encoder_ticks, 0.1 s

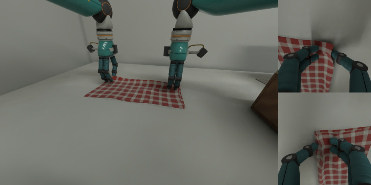R joints 92 47 -70 86 82 -86 -107, 546 -130 823, 0 -1 -100, -97 26 -1, 27, tips 0 -24 145, 12 20 146, -12 20 146. L joints 106 39 -91 61 -80 75 28, 617 126 824, -1 0 -100, 97 -25 -1, 29, tips 0 25 145, 12 -22 146, -12 -20 146. Torso joints 428. Base. Head 0 30. Camera 193 0 987, 87 0 -50, 0 -100 0
3091,2588,1252,3026,2979,1071,829,27,0,-24,145,12,20,146,-12,20,146,3250,2496,1010,2742,1140,2900,2368,29,0,25,145,12,-22,146,-12,-20,146,428,0,0,2048,2048,2389

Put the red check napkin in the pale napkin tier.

3093,2590,1253,3027,2981,1068,829,43,0,-31,145,12,30,147,-12,30,146,3252,2497,1011,2743,1142,2902,2368,43,0,31,146,12,-29,147,-12,-30,147,428,0,0,2048,2048,2389
